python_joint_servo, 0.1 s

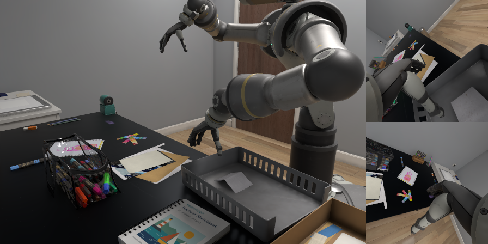R joints 108 47 -67 121 -113 98 -113, 579 -135 391, 0 0 -100, 100 0 0, 81, tips 13 -10 103, 18 89 104, 3 90 105, -11 90 102, -24 88 86. L joints 42 82 -57 135 55 -38 10, 426 219 102, -1 1 -100, -66 75 1, 81, tips 12 18 99, 18 -96 100, 3 -97 101, -10 -97 98, -23 -93 82. Torso joints 205. Camera 393 1075 467, 12 -94 -30, -99 -12 -3
right.servo_j([1.887, 0.821, -1.163, 2.109, -1.971, 1.709, -1.970])
right.gripper.move(0.081)
right.move_thumb(0.013, -0.010, 0.103)
right.move_index(0.018, 0.089, 0.104)
right.move_middle(0.003, 0.090, 0.105)
right.move_ring(-0.011, 0.090, 0.102)
right.move_little(-0.024, 0.088, 0.086)
left.servo_j([0.726, 1.425, -0.991, 2.352, 0.961, -0.657, 0.167])
left.gripper.move(0.081)
left.move_thumb(0.012, 0.018, 0.099)
left.move_index(0.018, -0.096, 0.100)
left.move_middle(0.003, -0.097, 0.101)
left.move_ring(-0.010, -0.097, 0.098)
left.move_little(-0.023, -0.093, 0.082)
torso.move(0.205)

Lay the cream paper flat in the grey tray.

right.servo_j([1.890, 0.821, -1.161, 2.111, -1.968, 1.711, -1.969])
left.servo_j([0.875, 1.256, -1.023, 2.239, 1.019, -0.786, 0.125])
left.move_thumb(0.012, 0.020, 0.098)
left.move_index(0.018, -0.099, 0.099)
left.move_middle(0.003, -0.099, 0.100)
left.move_ring(-0.010, -0.099, 0.096)
left.move_little(-0.024, -0.097, 0.079)
